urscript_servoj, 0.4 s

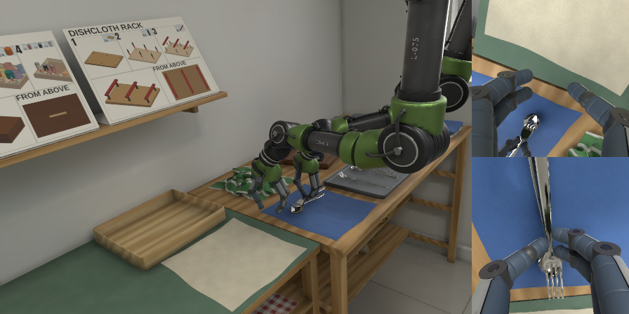R joints -31 9 69 -28 -45 -132, 513 3 46, 0 3 -100, -100 4 0, 3, tips 0 -10 146, 12 10 147, -12 11 146. L joints -6 -5 94 -20 -54 -147, 495 211 104, 0 0 -100, 94 34 0, 39, tips 0 29 145, 12 -28 147, -12 -28 147. Torso joints 804. Base. Camera -179 923 635, 70 -62 -35, -69 -71 -12
servoj([-0.5476, 0.1556, 1.1961, -0.4912, -0.7897, -2.2971]) # right
rq_move(248) # right
set_thumb([0.000, -0.010, 0.146]) # right
set_index([0.012, 0.010, 0.147]) # right
set_middle([-0.012, 0.011, 0.146]) # right
servoj([-0.1011, -0.0836, 1.6440, -0.3563, -0.9404, -2.5717]) # left
rq_move(175) # left
set_thumb([0.000, 0.029, 0.145]) # left
set_index([0.012, -0.028, 0.147]) # left
set_middle([-0.012, -0.028, 0.147]) # left
set_torso([0.804])
set_base([0.000, 0.000, 0.0000])

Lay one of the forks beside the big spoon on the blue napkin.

servoj([-0.5437, 0.1644, 1.1549, -0.4802, -0.7413, -2.3184]) # right
rq_move(255) # right
set_thumb([0.000, -0.004, 0.143]) # right
set_index([0.012, 0.005, 0.146]) # right
set_middle([-0.012, 0.007, 0.145]) # right
set_index([0.012, -0.028, 0.146]) # left
set_middle([-0.012, -0.028, 0.146]) # left
set_base([0.000, 0.000, 0.0001])
